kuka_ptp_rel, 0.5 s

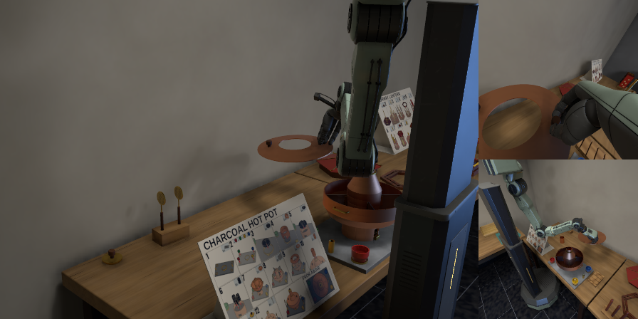R joints 59 13 103 10 -74 16, 452 -471 291, 32 9 -94, 39 -92 4, 11, tips 20 42 148, 28 74 150, 5 69 150, -16 65 145. Torso joints 794. Base. Camera -448 1199 872, 57 -75 -34, -79 -61 2

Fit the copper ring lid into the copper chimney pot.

PTP_REL {A1 17.03, A2 3.92, A3 1.81, A4 22.62, A5 -19.00, A6 -27.87}
GRIP(0.6)
